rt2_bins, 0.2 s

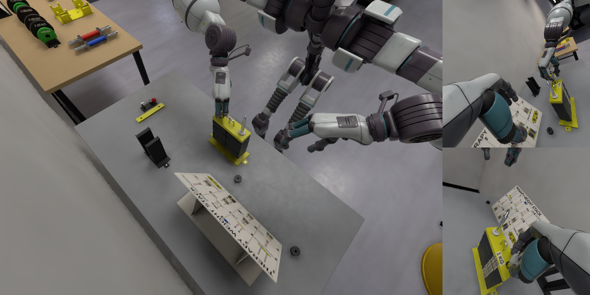R 575 -63 248, 0 0 -100, 77 64 0, 21, tips 21 37 153, 34 78 154, 9 79 155. L 596 266 386, 18 -24 -95, -58 76 -30, 66, tips 22 -15 153, 30 -101 154, 5 -102 155. Base. Camera 983 300 881, -38 -33 -87, -70 72 3

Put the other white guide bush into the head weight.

0 129 128 157 128 128 128 205 128 124 128 128 130 128 128 130 128 128 128 128 128 128 128 113 128 128 128 128 128 128 128 128 128 128 128 128
